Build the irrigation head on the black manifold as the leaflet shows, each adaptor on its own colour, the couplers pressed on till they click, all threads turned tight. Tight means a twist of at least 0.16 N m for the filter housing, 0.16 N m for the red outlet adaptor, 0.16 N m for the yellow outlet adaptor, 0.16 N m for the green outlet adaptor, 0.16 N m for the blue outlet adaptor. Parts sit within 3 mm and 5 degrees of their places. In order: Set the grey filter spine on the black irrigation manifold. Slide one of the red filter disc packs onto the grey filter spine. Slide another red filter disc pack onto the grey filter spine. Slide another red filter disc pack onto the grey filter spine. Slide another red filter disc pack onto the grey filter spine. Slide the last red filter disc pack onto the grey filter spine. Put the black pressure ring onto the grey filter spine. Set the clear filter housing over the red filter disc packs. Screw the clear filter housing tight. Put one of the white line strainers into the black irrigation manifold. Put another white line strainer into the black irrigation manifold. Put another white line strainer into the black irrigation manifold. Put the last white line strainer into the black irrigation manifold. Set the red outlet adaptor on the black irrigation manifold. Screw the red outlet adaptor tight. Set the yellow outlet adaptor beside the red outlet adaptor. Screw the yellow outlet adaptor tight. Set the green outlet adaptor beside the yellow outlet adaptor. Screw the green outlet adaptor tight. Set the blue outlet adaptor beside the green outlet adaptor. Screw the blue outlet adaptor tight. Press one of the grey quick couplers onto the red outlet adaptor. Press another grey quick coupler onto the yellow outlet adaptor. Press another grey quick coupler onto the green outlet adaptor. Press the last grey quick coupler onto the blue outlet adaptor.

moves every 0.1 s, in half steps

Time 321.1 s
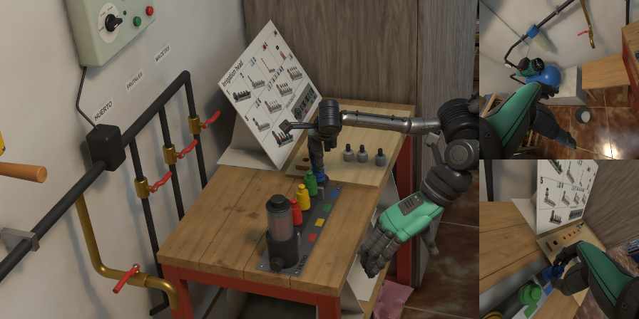C532 R522778674499600500502500600021t514528624i524565625m506564625r490541557l478541551e606748659 L544720512500600500599500515096t515512623i521394624m504394625r487393622l472396602e630690459

R499498496501532498500
Rt505521493r500502499
hold
Rt504517495i498491497m500494498
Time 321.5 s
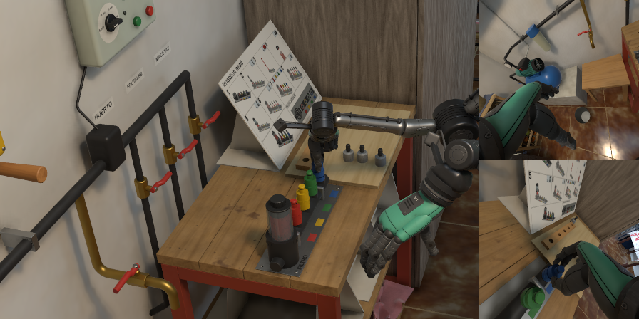C532 R522778674499600501509499600021t514528624i525565625m506564625r490543556l478541551e603747656 L544720512500600500599500515096t515512623i521394624m504394625r487393622l472396602e630690459

R499500497498498499500t501506498i499496499m500498499r500499500
R499500497498494499500t500499500i500501500m500501500
R500500500498488499500t500498500
R500500500498478499500t500498500i500501500m500501500
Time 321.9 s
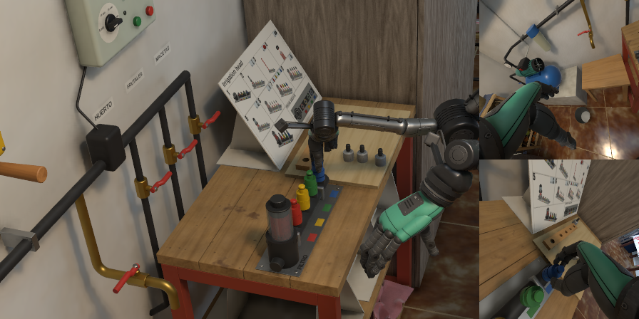C532 R522778674500600500504500600025t514527624i525567626m506566625r490542556l478541551e603747657 L544720512500600500599500515096t515512623i521394624m504394625r487393622l472396602e630690459

R500500500498446499500t500498500i500502500m500502500e538512543
R499500502500410500500t500497500i500503500m500504500
R499500502500388500500
R499498502500382500500r500499502l500499501
